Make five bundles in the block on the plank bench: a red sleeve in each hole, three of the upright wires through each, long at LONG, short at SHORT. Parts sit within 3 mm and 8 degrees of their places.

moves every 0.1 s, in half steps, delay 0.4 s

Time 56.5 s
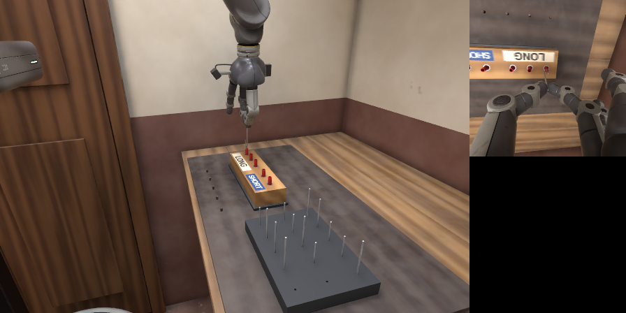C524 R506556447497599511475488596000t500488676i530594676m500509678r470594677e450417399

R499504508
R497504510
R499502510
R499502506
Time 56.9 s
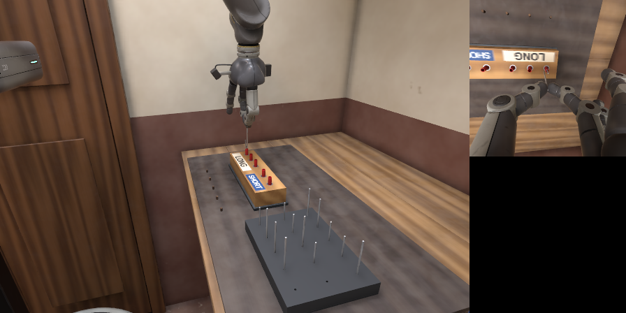C524 R506556447497599512475488596000t500488676i530594676m500509678r470594677e450417399

R500504502
R500508500
R500510500
hold
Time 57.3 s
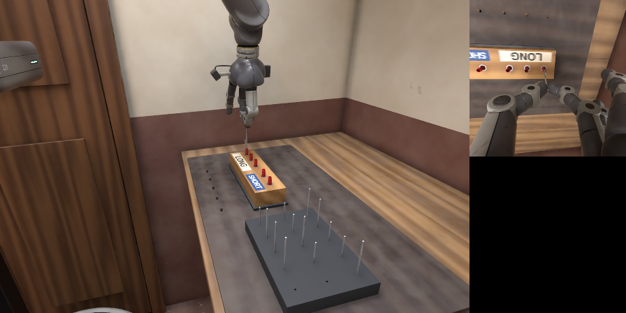C524 R505557449497599512475488596000t500488676i530594676m500509678r470594677e450418400

hold
R500500498
hold
hold
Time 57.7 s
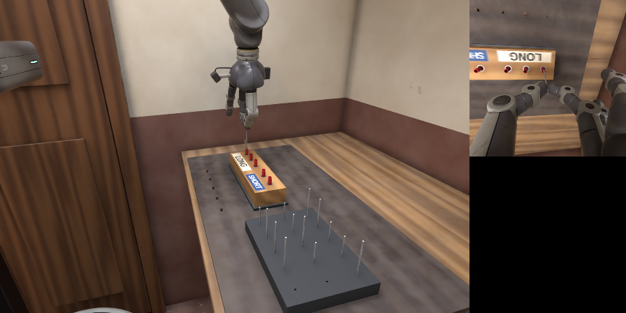C524 R505559449497599512475488596000t500488676i530594676m500509678r470594677e451419401

hold
R498510500
R498522502e502512512
R498532502
